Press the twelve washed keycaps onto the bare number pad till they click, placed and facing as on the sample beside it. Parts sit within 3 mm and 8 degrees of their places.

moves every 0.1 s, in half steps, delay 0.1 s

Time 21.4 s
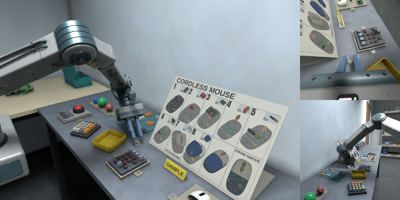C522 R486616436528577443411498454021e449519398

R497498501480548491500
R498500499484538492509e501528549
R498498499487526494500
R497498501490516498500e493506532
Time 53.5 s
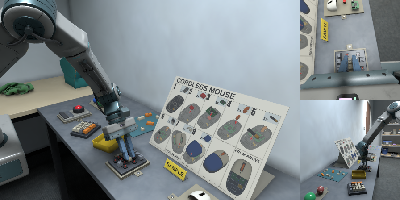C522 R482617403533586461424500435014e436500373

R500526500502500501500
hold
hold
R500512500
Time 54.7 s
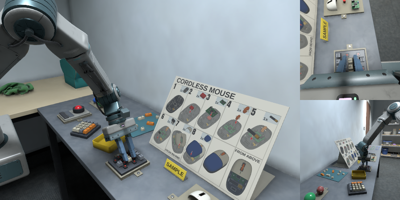C522 R482617403533586461424500435022e436501373

R502460510500494500500
R505452536500482500500
R512456563502468501500
R517466590502454501500e497490521
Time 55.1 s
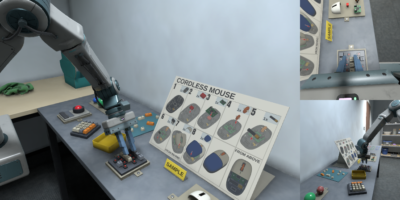C522 R482609408536586465430500429022e431495375

R517478603501446503500e508500521
R518488611501442503500e515510525
R517496612502442501500e518516526
R518502611502444501500e523522526
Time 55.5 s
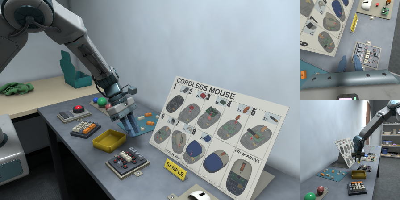C522 R486605426544587479457500410022e433495378

R517508612502444501500e526530528
R517516612502442501500e530538530
R516526607500444500500e533544529
R512534590500452500500
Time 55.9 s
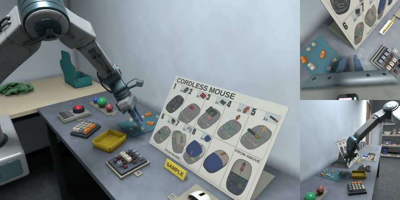C522 R489606450548588499497500400022e438501384

R510540571502462501500
R505538545502476501500
R503532521500488500500
R501520507
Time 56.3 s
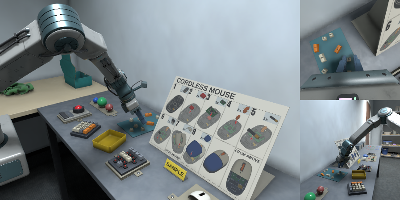C522 R492614465546588512525500403022e444510390

R499510502
hold
hold
hold
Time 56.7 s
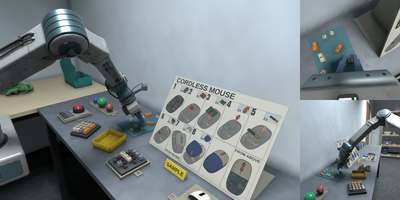C522 R492617466546588513526500404022e446512391

R501512498
R503524499500498500500
R502528501
R500518500
R498510499
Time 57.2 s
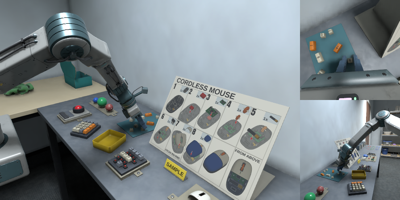C522 R492621466546588513527500404022e447515391

hold
hold
R500500500500500500497
R500500500500500500496
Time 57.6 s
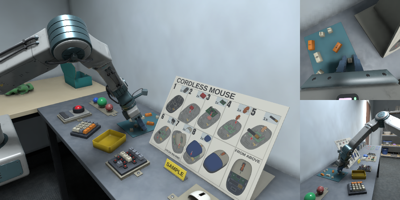C522 R492622466546588513527500404022e447516392

hold
R500500500500500500497
hold
R500498500500500500497
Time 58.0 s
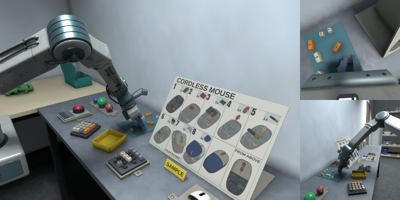C522 R492622466546588513527500404015e447516392

hold
hold
R500498500500500500496
R500484500500500500509
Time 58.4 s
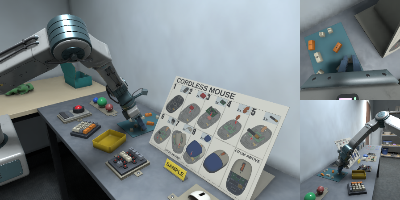C522 R492622466546588513527500404014e447515392

R500470500
R500472500e494486490
R500482500
hold
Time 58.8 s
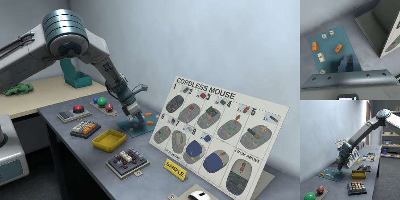C522 R492617466546588513527500404015e446513391

R500496500
hold
hold
R499484493500498500500
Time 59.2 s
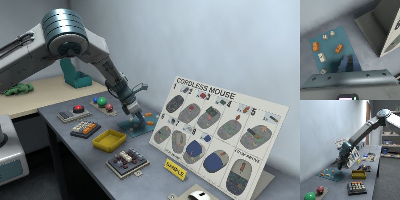C522 R492616466546588513527500404015e446512390

R497466483500496500500
R493456459500492500500
R489456435502486501500
R486464409502480501500
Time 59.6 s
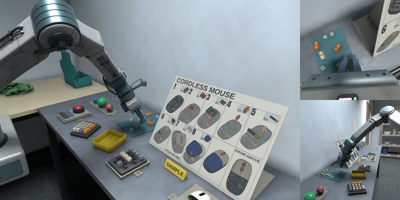C522 R491610460546588515532500405015e442507386

R482474394500476500500e449458403
R481486387500474500500e447468402
R482496385499474502500e445474407
R481506387499474502500
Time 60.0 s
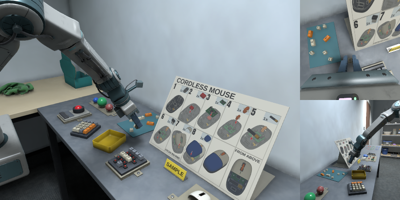C522 R487605438542588523547500412015e432498367

R482514389500474500500
R483524406500478500500
R487532425500484500500
R492532456500490500500
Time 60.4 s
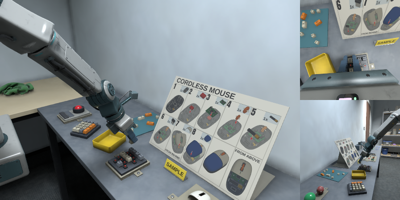C522 R483608417538588529562500421015e421495351

R495528478500494500500
R497518492
hold
R500502500
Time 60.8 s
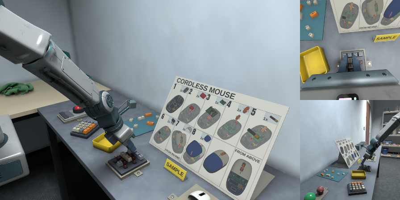C522 R483613412537588531565500424015e421499347

hold
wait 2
R500508500500500500507
R500514500500500500492
R500516500
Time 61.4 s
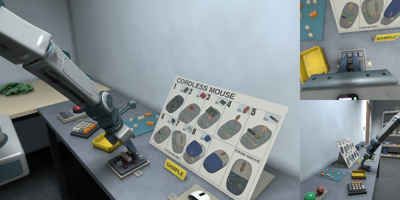C522 R483614412537588531565500424014e422499347

R500512500500500500504
R500514500
R500516500
R500520500
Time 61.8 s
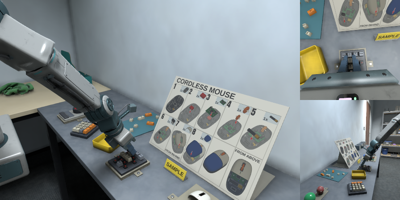C522 R483617412537588531565500424014e423502345

R500526500
R500526500
hold
hold
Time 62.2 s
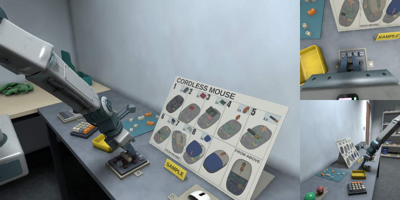C522 R482617412538587531565499424014e424504344

R500512500e506508501
R500502500e499496506
R500500500
R500500500499500502510
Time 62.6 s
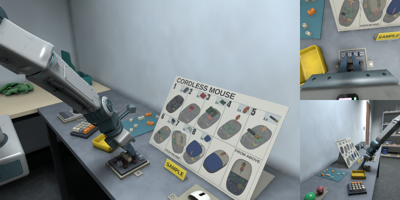C522 R482617412537588531565500424014e423503344

R500500500499500502508
hold
hold
R500496500
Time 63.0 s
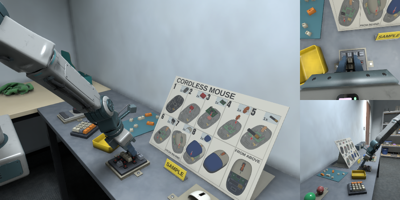C522 R482617412536588531565500424022e423503345

R500480504
R498462513500496500500
R495456539501486498500
R491460571501474498520
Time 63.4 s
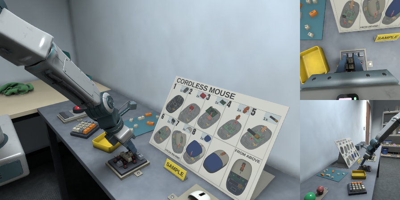C522 R482613413536588531565500424022e422498348

R491470598500464500500e525520508
R492476616500458500500e545544504
R494484624503456499500e557560510
R499490623503456499500e565568522
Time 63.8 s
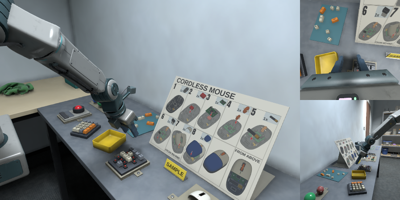C522 R481606435527588540583500445042e429504352

R504494622503454499500e569578533
R510496622501454498500e569582546
R515502622501454498500
R520506620502456501500
